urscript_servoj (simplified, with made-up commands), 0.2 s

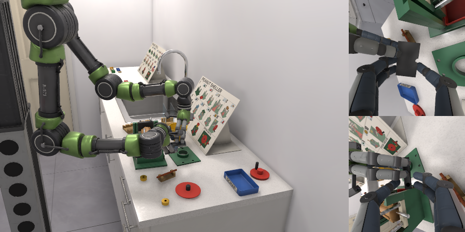R joints 24 -14 110 86 -83 77, 484 -179 132, 56 50 -65, -15 -72 -68, 27, tips 0 -23 146, 12 21 146, -12 22 147. L joints -31 31 71 3 -99 -88, 524 -165 122, -32 -60 -73, 38 62 -68, 35, tips 0 27 145, 12 -26 146, -12 -25 146. Torso joints 774. Base. Camera 124 -1182 709, 31 86 -39, 94 -33 3
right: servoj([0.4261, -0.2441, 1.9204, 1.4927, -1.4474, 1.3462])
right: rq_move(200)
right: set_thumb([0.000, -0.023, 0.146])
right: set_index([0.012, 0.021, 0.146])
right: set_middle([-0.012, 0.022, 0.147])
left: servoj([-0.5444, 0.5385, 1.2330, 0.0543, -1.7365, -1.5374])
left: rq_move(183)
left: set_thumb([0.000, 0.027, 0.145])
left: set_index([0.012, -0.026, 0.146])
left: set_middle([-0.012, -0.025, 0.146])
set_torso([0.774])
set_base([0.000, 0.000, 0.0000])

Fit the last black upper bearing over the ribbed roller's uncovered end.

right: servoj([0.4034, -0.2377, 1.8930, 1.4951, -1.4199, 1.3232])
right: set_thumb([0.000, -0.022, 0.146])
right: set_middle([-0.012, 0.022, 0.146])
left: servoj([-0.5448, 0.5376, 1.2342, 0.0545, -1.7372, -1.5370])
left: rq_move(214)
left: set_thumb([0.000, 0.008, 0.139])
left: set_index([0.012, -0.010, 0.141])
left: set_middle([-0.012, -0.010, 0.141])
set_base([0.000, 0.000, 0.0002])
